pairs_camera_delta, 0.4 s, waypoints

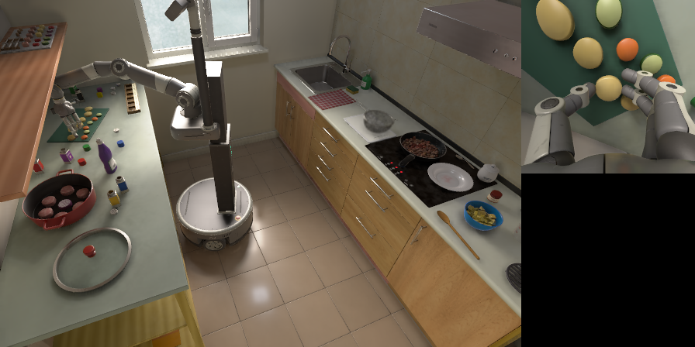R -1174 -291 1869, -5 73 68, 80 44 -42, 44, tips 0 -34 175, 30 31 177, 0 34 178, -30 109 170. Base. Camera 1122, 0 -73 -68

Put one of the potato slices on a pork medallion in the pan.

position x=+33 y=+8 z=-53 rotation rx=-6.3 ry=-7.0 rz=+6.9 grip=-15 thumb thumb_x=+0 thumb_y=+4 thumb_z=-1 index index_x=+0 index_y=+0 index_z=+0 middle middle_x=+0 middle_y=-4 middle_z=+0 ring ring_x=+0 ring_y=+3 ring_z=-2 | base forward=+0 left=+0 turn_left=+0.1
